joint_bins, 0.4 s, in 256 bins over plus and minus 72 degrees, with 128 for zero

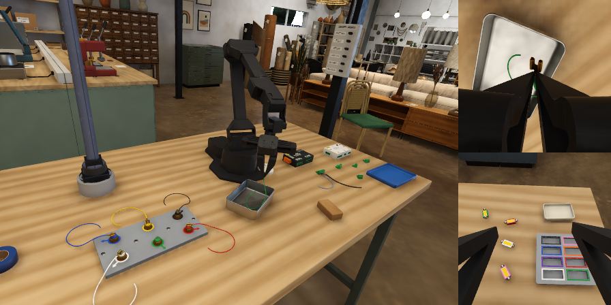R joints -23 -63 154 37 42 129, 283 -476 197, 82 9 -56, 16 -98 8, 66. L joints 11 -28 142 1 62 -32, 256 428 95, 6 -3 -100, 68 73 2, 2. Camera 754 -23 470, -76 49 -43, 50 86 8

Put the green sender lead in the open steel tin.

128 128 128 128 128 128 255 126 144 141 129 100 125 0
